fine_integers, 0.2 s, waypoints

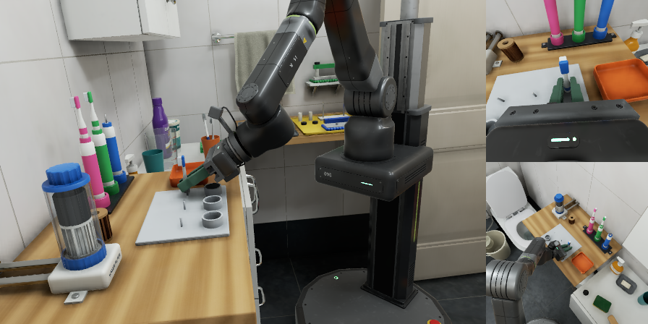R 666 -99 36, 61 -60 -51, -70 -71 0, 13. Camera 1050 515 313, -64 -70 -32, -72 69 -7
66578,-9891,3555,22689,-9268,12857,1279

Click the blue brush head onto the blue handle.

66752,-10852,6795,22687,-9282,12891,0
